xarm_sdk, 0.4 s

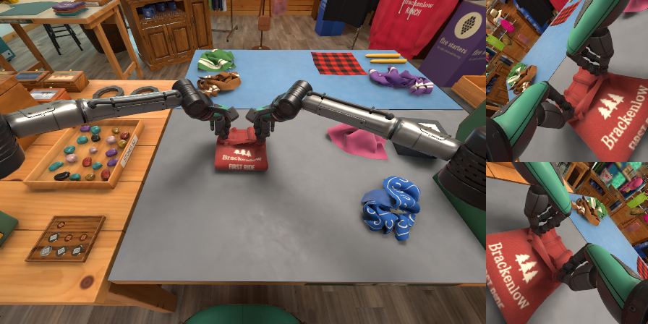R 625 -59 47, 0 0 -100, 90 45 -1, 0, tips 16 38 125, 22 52 126, 5 53 125, -12 47 122, -28 49 110. L 627 62 50, 0 0 -100, -90 44 0, 0, tips 15 -42 124, 21 -49 125, 7 -54 125, -13 -47 122, -28 -49 110. Base. Head 0 43. Camera 134 0 499, 65 0 -76, 0 -100 0
right.set_servo_cartesian([624.6, -59.5, 46.7, -179.7, -0.1, 116.4])
right.set_gripper_position(0)
right.move_thumb(15.9, 38.0, 125.2)
right.move_index(21.7, 52.2, 126.2)
right.move_middle(5.5, 53.2, 125.5)
right.move_ring(-12.4, 47.0, 121.7)
right.move_little(-27.9, 48.8, 109.6)
left.set_servo_cartesian([627.0, 61.9, 49.9, -179.8, 0.0, -116.1])
left.set_gripper_position(0)
left.move_thumb(15.4, -41.6, 123.9)
left.move_index(21.5, -49.4, 125.4)
left.move_middle(7.4, -53.5, 125.4)
left.move_ring(-12.6, -47.4, 121.9)
left.move_little(-28.0, -49.4, 109.5)
base.move(0.0, 0.0, 0.0)
head.move(-0.1, 42.9)

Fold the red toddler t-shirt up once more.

right.set_servo_cartesian([625.5, -59.4, 44.7, -179.8, 0.0, 116.4])
right.move_thumb(20.9, 79.0, 102.2)
right.move_index(18.7, 29.2, 114.2)
right.move_middle(4.5, 42.2, 119.5)
right.move_ring(-12.4, 49.0, 121.7)
right.move_little(-28.0, 50.8, 109.6)
left.set_servo_cartesian([627.8, 62.3, 47.3, -179.7, 0.0, -116.1])
left.move_thumb(20.4, -77.6, 102.9)
left.move_index(18.5, -28.4, 114.4)
left.move_middle(5.3, -41.2, 119.1)
left.move_ring(-12.6, -48.5, 121.9)
left.move_little(-27.8, -50.2, 109.5)
base.move(-0.1, 0.0, 0.0)
